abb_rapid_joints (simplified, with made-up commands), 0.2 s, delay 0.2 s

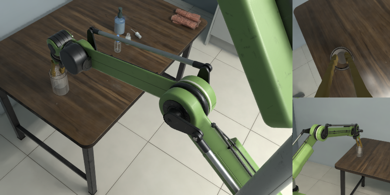R joints -79 62 106 -5 67 12, 274 1054 124, 14 36 -92, 93 -38 0, 24. Torso joints 178. Camera -336 353 1043, 59 25 -77, 49 -86 10
MoveAbsJ [-78.8,61.5,106.5,-5.4,67.4,12.0], v10, fine, tool0;
g_MoveTo 23.7;
Set_torso [178.2];

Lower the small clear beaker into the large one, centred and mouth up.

MoveAbsJ [-78.8,63.1,108.6,-5.3,67.5,11.9], v80, fine, tool0;
g_MoveTo 27.6;
